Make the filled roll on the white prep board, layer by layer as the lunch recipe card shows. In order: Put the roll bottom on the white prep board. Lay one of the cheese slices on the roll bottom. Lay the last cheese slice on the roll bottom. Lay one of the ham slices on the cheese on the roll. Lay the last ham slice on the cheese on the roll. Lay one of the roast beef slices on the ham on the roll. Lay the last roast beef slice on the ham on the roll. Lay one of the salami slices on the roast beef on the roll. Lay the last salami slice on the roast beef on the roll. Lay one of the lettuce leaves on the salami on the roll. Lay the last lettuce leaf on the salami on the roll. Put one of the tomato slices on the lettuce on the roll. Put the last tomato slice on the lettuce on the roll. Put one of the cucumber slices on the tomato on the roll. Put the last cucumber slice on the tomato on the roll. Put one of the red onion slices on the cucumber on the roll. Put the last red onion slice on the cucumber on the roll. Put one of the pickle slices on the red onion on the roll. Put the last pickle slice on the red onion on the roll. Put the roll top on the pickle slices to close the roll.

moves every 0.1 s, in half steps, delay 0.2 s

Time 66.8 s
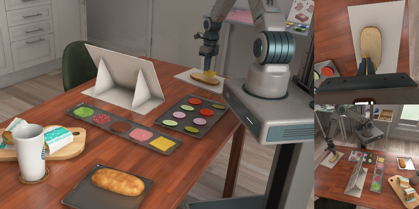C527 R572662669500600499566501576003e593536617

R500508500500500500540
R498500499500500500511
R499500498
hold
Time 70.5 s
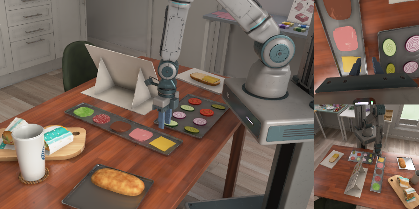C527 R515671540500600501555499583034e533527538

R486524467498500499500
R493516488
R497508495
R499502498
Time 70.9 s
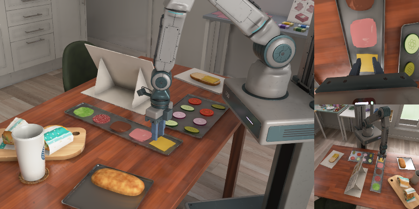C527 R509676525500600500554500584034e530532526

hold
hold
hold
R499506502500508500500
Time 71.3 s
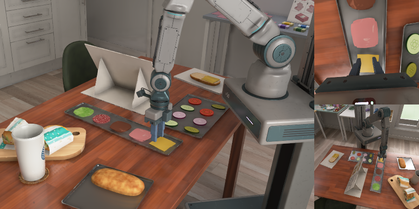C527 R509676525500600500555500584034e529532526

R500512506500514500500
R500516508500514500500
R498514506500510500500
R499512502
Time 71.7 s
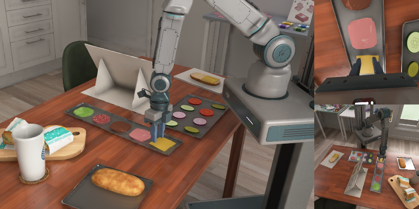C527 R509678526500600500560500580034e528534526

R500510500
hold
R500506500
hold
R500506500500500500500
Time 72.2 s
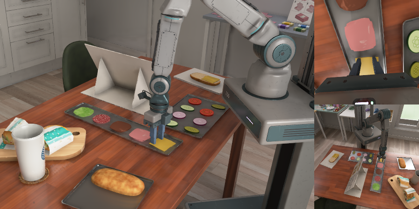C527 R508680526500600500562500578033e527536527

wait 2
R500506500500500500495
hold
R500506500500500500495
hold
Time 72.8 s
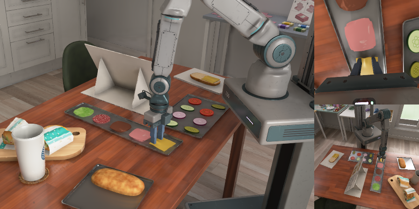C527 R508680526500600500563500578029e527536526

R502506501500500500495
hold
R502506501500500500495
hold
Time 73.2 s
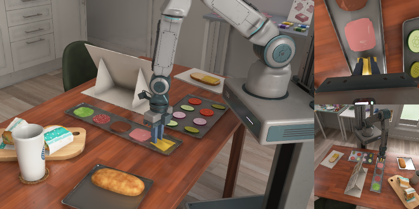C527 R508680526500600500563500578020e527536526

R500506500500500500495
hold
R500506500500498500497
hold
